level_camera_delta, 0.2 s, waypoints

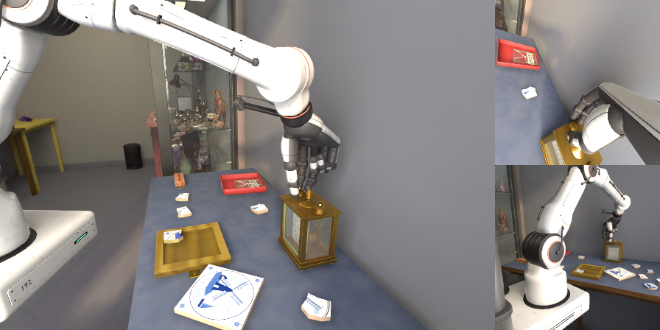R 128 239 592, 0 100 -1, 60 0 80, 26, tips 21 43 177, 34 90 178, 9 90 178, -14 57 94, -31 56 84. Base. Camera 398, 0 30 96, 100 1 0

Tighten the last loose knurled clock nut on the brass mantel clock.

R500501500502477502501t500500500i500500500m500500500r500500500l501500500
